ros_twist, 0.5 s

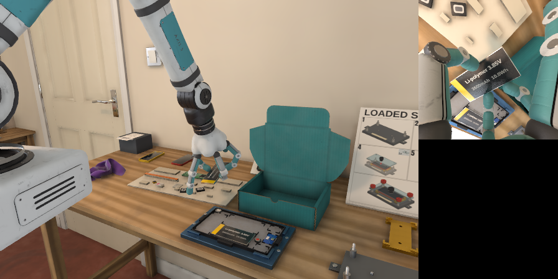R 576 -197 108, 32 -12 -94, -29 -96 2, 49, tips 0 -34 135, 101 -33 138, 19 25 132, -18 26 133, -100 -33 139. Base. Camera -210 -449 442, 91 32 -27, 32 -95 -4

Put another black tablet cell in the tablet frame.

twist: {linear: {x: -0.114, y: -0.059, z: -0.019}, angular: {x: 0.45, y: -0.12, z: -1.54}}
gripper: {position: 0.033}
thumb: {thumb_x: 0.000, thumb_y: 0.000, thumb_z: 0.000}
index: {index_x: 0.000, index_y: 0.000, index_z: 0.000}
middle: {middle_x: -0.001, middle_y: 0.001, middle_z: 0.002}
ring: {ring_x: 0.000, ring_y: -0.004, ring_z: 0.001}
little: {little_x: 0.000, little_y: 0.000, little_z: 0.000}
cmd_vel: {linear: {x: 0.000, y: 0.000}, angular: {z: 0.000}}
